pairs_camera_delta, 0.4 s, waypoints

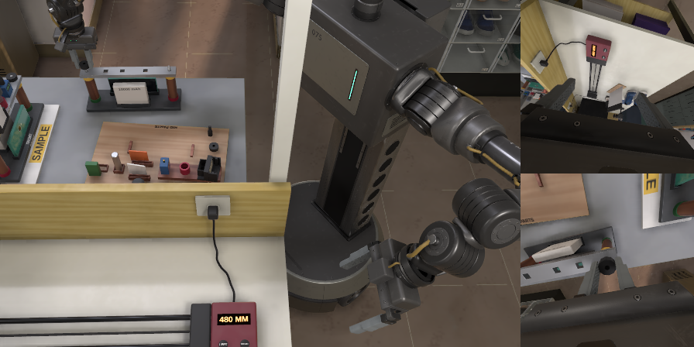R -535 -333 1516, -4 59 81, -100 3 -7, 29. L 165 217 891, -60 49 63, 5 81 -58, 110. Base. Camera 1226, 4 -58 -81

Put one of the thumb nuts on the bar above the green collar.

R: position x=+0 y=+5 z=+8 grip=-10 | L: position x=+0 y=+0 z=+0 | base forward=+0 left=+0 turn_left=+0.0
